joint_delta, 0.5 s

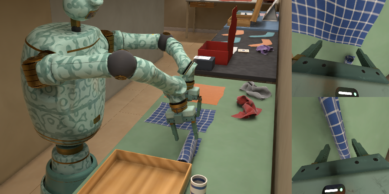R joints 112 3 -126 82 -104 63 -28, 556 -7 872, 26 0 -97, 97 1 26, 70. L joints 96 42 -99 101 114 -95 -4, 500 202 882, 0 0 -100, 100 -3 0, 110. Torso joints 285. Base. Camera 807 -1144 1512, -32 87 -38, 94 35 0

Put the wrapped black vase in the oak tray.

R485496497485498493494500 B500500500
